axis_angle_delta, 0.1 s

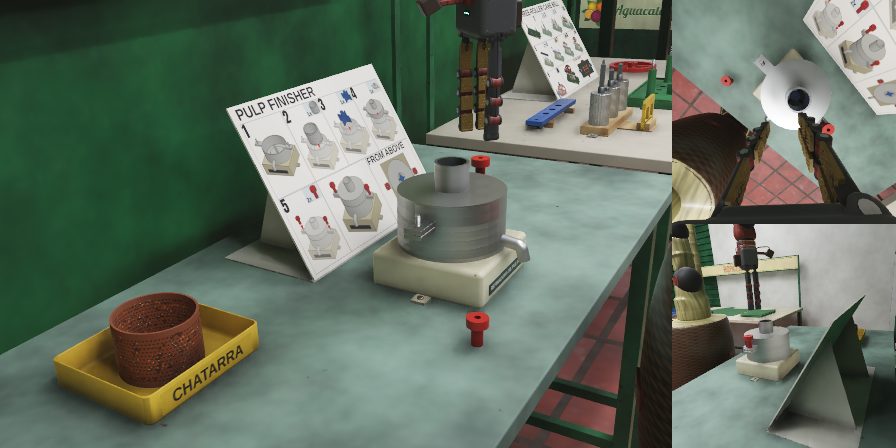R 418 -209 251, 0 -2 -100, 50 -87 1, 46. Base. Camera 311 825 510, 29 -88 -37, -96 -29 -5

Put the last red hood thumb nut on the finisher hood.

position: -0.3 3.5 -0.6; rotation: 0.02 0.01 1.00 26.7
base: 0.0 0.0 0.0
